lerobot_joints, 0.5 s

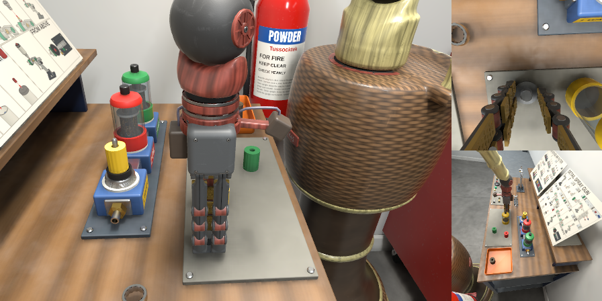R joints -35 25 31 90 0 33 46, 498 335 895, 1 1 -100, -19 -98 -1, 32. Torso joints 267. Camera 580 672 1242, -25 -81 -53, -96 27 3
{"j1.pos": -35.5, "j2.pos": 24.5, "j3.pos": 30.9, "j4.pos": 90.4, "j5.pos": 0.3, "j6.pos": 33.2, "j7.pos": 46.4, "grip.pos": 24, "t1.pos": 267.2}

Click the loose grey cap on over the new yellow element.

{"j1.pos": -35.5, "j2.pos": 24.7, "j3.pos": 30.9, "j4.pos": 90.3, "j5.pos": 0.3, "j6.pos": 33.3, "j7.pos": 46.5, "grip.pos": 6, "t1.pos": 267.2}
